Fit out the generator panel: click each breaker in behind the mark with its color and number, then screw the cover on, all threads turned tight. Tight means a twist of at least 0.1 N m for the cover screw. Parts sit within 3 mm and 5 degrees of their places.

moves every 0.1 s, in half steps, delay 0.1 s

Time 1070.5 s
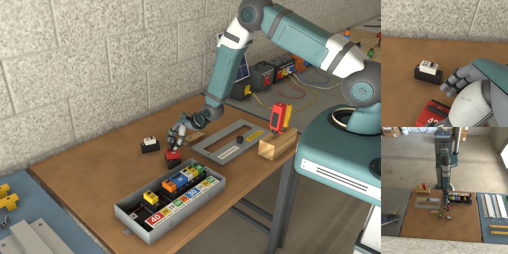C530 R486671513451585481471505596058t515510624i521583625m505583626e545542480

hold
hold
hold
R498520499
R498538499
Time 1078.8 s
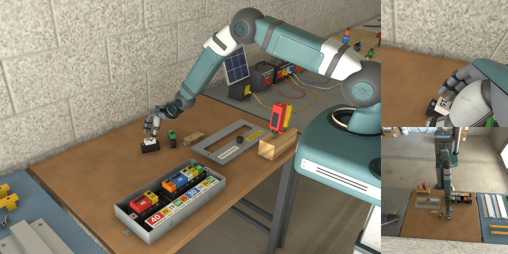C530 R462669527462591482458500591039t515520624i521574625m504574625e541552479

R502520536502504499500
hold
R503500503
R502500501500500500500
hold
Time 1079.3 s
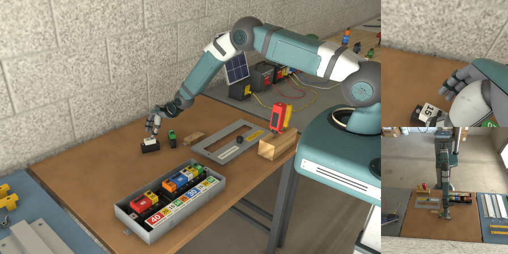C530 R462672534462591483459500591039t515520624i521574625m504574625e542558483

R500500500
R500502500
R498520499
R496540499
R496546499
R498538499t500506500i500495500m500494500
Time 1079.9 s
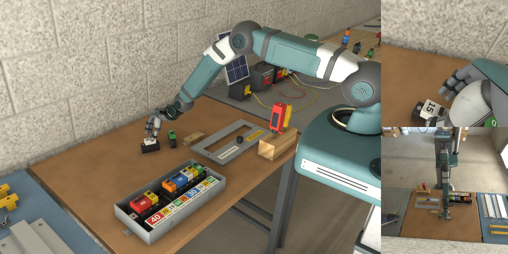C530 R462676534462591483459500591039t515520624i521574625m504574625e541562484

R500520500i500489500m500489500
Rt500506500m500495500
R500500500t500505500i500495500m500495500
Rt500504500i500498500m500497500
Rt500504499i500497499m500498499
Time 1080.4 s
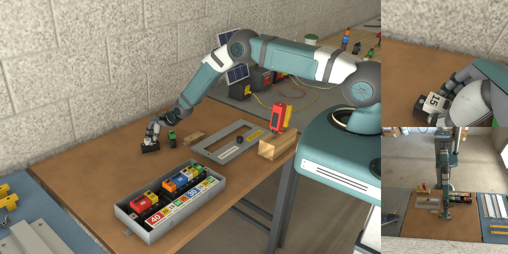C530 R461681534462591483459500591024t515526625i521565625m504566625e541567484

Rt501514496i500490497m500496498
Rt502523492i499484495m500493497
R502496499t503525491i499483494m500492497
R512480487i499483494
R525468472t503526490i499481493m501490496
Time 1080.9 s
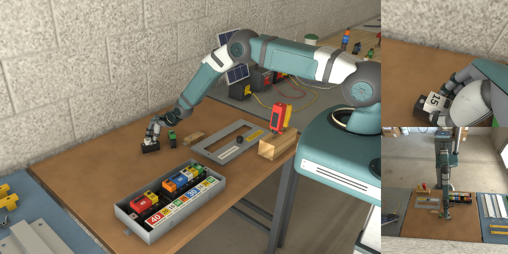C530 R462681534462591483459500591019t515530624i521563625m504564625e541567484

R548474444500498500500
R566490420500496500500
R563506421500496500500
R552516438500496500500
R529522465
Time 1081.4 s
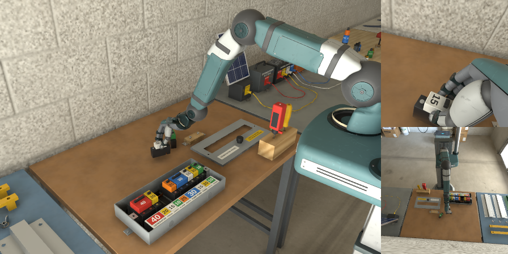C530 R473677520462591482457500591018t515530624i521563625m504564625e542552481

R508522486
R499514496
hold
hold
hold
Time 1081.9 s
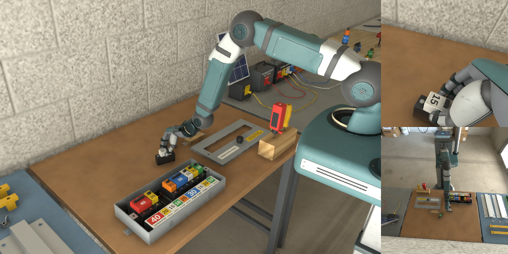C530 R478681514462591482456500590018t515530624i521563625m504564625e541553480

R500500500t502514496i500490497m500495498
Rt501500500i500499500m500499500
Rt500498500i500502500m500502500
Rt500497500i500504500m500504500
Rt500491500i500510500m500510500
Rt500491500i500510500
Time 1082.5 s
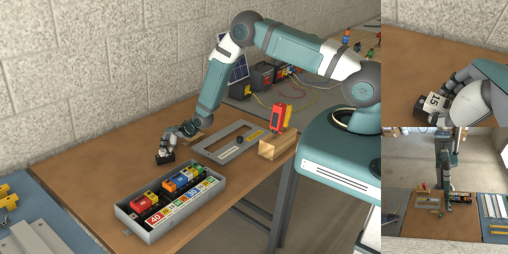C530 R478681514462591482456500590025t515526624i521566625m504567625e541554480

Rt500494500i500506500
hold
hold
hold
R500480500
R500444500
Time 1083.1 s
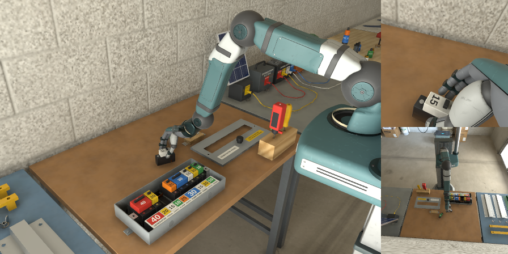C530 R478681514462591482456500590041t515519624i521574625m504575625e541553480

R501428502488510498500t500493500i500508500m500508500
R505436506470528497500
R508460509453548496500
R512486510442566493500
R514502510437578487500
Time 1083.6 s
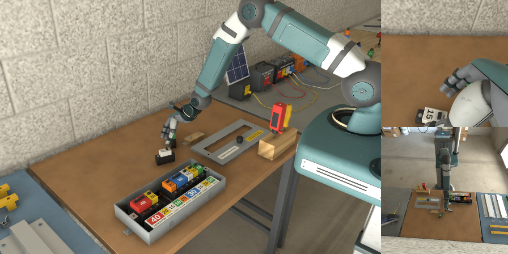C530 R479667515457585469481525595055t515512624i521582625m504582625e545540478

R514504508441584482500
R516504509446586478500
R515502507454586474500
R513502504462578472500
R510500503474562475500
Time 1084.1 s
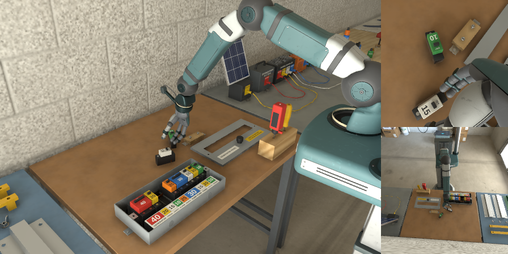C530 R482667516445577468554562557055t515512624i521582625m504583625e545542480

R506500502486540483500
R502500501494518492500
hold
hold
R500532500500498500500
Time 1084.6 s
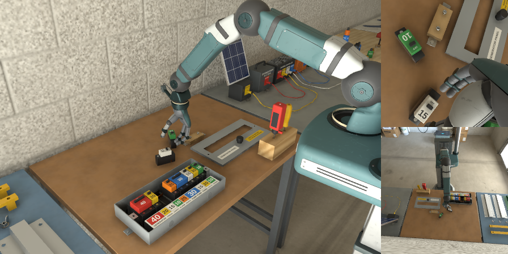C530 R484667517446580474572560534055t515512624i521582625m504583625e544546480

R501562498
R501568498500498500500
R500552500t500506500i500495500m500495500
R502530501
Ri500495500m500495500
